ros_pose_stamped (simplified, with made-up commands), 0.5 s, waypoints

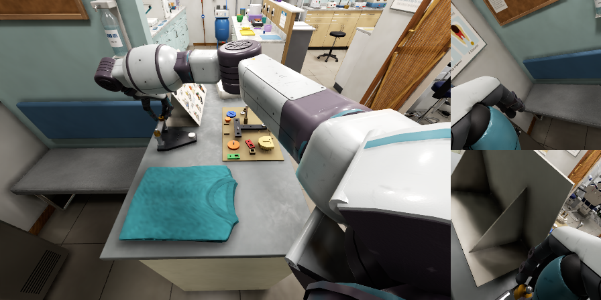R 850 -343 112, 0 0 -100, -22 -98 0, 19, tips 21 38 153, 35 77 155, 9 78 155. L 721 174 467, 0 0 -100, -100 0 0, 119, tips 22 14 152, 30 -130 154, 6 -130 154. Base. Head -47 45. Camera 169 -59 570, 48 -51 -71, -73 -68 0
right_pose: {position: {x: 0.8505, y: -0.3431, z: 0.1122}, orientation: {x: 0.994, y: -0.108, z: -0.001, w: 0.001}}
right_gripper: {position: 0.0191}
right_thumb: {thumb_x: 0.0212, thumb_y: 0.0377, thumb_z: 0.1533}
right_index: {index_x: 0.0346, index_y: 0.0766, index_z: 0.1549}
right_middle: {middle_x: 0.0091, middle_y: 0.0779, middle_z: 0.1547}
left_pose: {position: {x: 0.7209, y: 0.1745, z: 0.4665}, orientation: {x: -0.707, y: 0.707, z: -0.002, w: 0.002}}
left_gripper: {position: 0.1190}
left_thumb: {thumb_x: 0.0215, thumb_y: 0.0136, thumb_z: 0.1519}
left_index: {index_x: 0.0299, index_y: -0.1296, index_z: 0.1536}
left_middle: {middle_x: 0.0058, middle_y: -0.1301, middle_z: 0.1545}
base: {forward: 0.0000, left: 0.0000, turn_left: 0.000}
head: {pan: -0.818, tilt: 0.794}

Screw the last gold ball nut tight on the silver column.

right_pose: {position: {x: 0.8501, y: -0.3428, z: 0.1155}, orientation: {x: 1.000, y: -0.006, z: 0.002, w: 0.003}}
right_gripper: {position: 0.0341}
right_thumb: {thumb_x: 0.0212, thumb_y: 0.0308, thumb_z: 0.1532}
right_index: {index_x: 0.0338, index_y: 0.0862, index_z: 0.1550}
right_middle: {middle_x: 0.0091, middle_y: 0.0851, middle_z: 0.1547}
left_pose: {position: {x: 0.7207, y: 0.1746, z: 0.4667}, orientation: {x: -0.707, y: 0.707, z: -0.002, w: 0.002}}
